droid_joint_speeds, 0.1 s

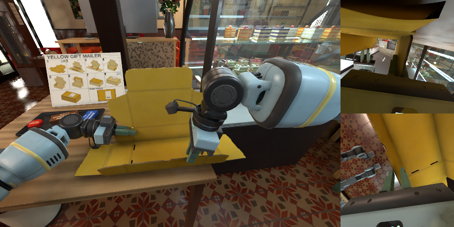R joints 138 35 -92 111 103 -81 -6, 480 -87 100, 4 19 -98, 99 -15 1, 17. L joints 96 33 -57 66 137 -66 99, 642 104 60, 1 -98 -20, 100 1 1, 2. Torso joints 269. Base. Camera 242 -8 408, 83 -7 -56, -9 -100 0

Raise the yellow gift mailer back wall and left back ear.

[0.10, 0.31, -0.04, 0.46, -0.20, 0.07, 1.40, 0.87, -0.01, 0.02, 0.01, 0.02, 0.00, 0.00, 0.00, 1.00, -0.001, 0.000, 0.000, 0.00]
